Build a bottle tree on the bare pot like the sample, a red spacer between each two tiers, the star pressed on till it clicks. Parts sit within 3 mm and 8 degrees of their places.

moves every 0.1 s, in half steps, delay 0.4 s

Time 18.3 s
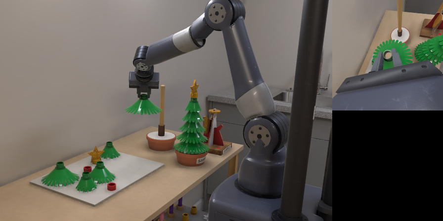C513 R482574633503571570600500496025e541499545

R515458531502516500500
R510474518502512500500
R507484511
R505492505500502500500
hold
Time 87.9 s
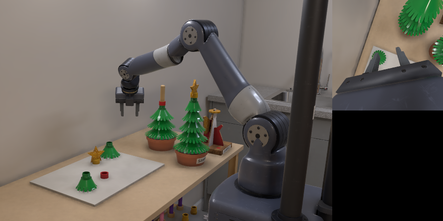C513 R461603638493588547599499515048e523517561

R472564502
R483556508
R494538508
R499522506
R501512504
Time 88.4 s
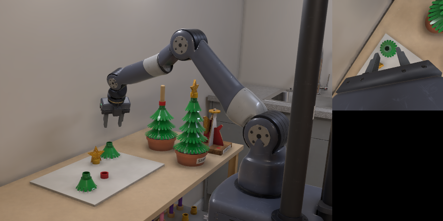C513 R447616634485590542593499536048e515527564

hold
hold
R502498500
hold
hold
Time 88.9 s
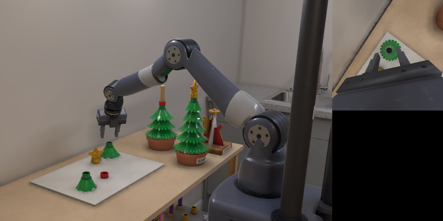C513 R445624636484589542593500536048e513531566

hold
hold
hold
R502498502
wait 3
R502514502
R503528505
R502536508
R498532509500500502500
R499526506
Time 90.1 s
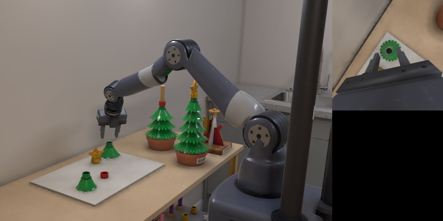C513 R445624636484589542593500536048e512532566

R501514504
R500506502
hold
hold
R502498500500500500460
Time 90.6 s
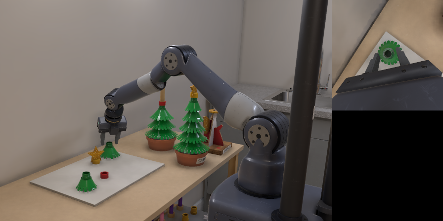C513 R445633638484589542593500536048e510537568

R502498500500500500460
R502498500500500500460
R502498500500500500463
hold
hold
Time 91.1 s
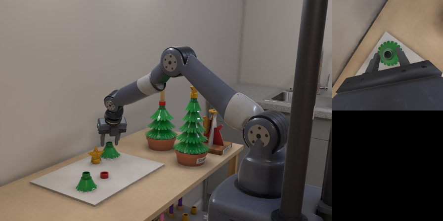C513 R445633638484589542593500536041e510537569

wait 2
R502476500
R502450500
R502424502
R507408503
R516396509
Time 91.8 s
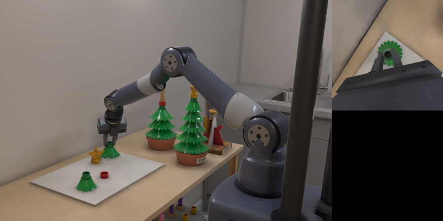C513 R445633638484589542593500536026e511536568

R525398513500502500500
R533408519500516500500
R540418524500530500500
R552420529500534500500
R561414534500534500500
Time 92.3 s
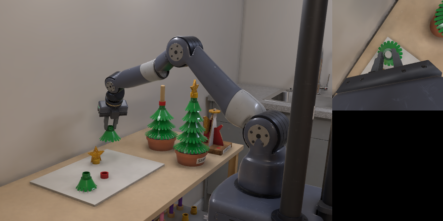C513 R447610639484589542593500536026e518525565

R564416537500534498500
R566416537500534498500
R566416537500534500500
R564416537500532500500
R564422539502534498500
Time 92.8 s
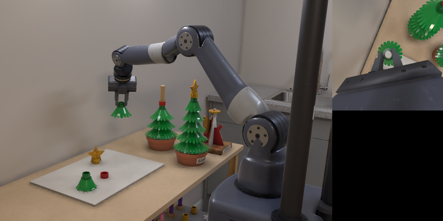C513 R460587647495589545600501509026e524519565

R564430539502534498500
R568444546500524500500
R574460555500512500500
R576482565
R572498564
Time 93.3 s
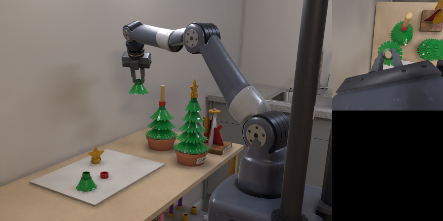C513 R477565657510589544597500477026e528519569

R554526549
R533546529
R517550511
R506540501
R502526498
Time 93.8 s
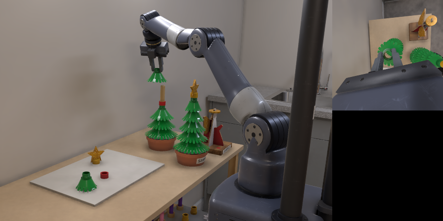C513 R496559672514590542595500469026e535522578

R502514498
R502504498
hold
hold
hold
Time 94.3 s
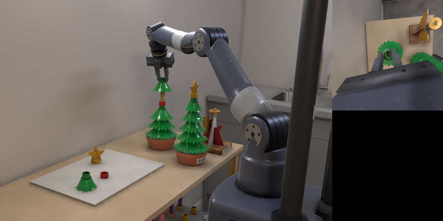C513 R499570675514589543595500469026e536521578

R502502498
R502508498
R503514497
R503518497
R502526498
R502536498
R502548498
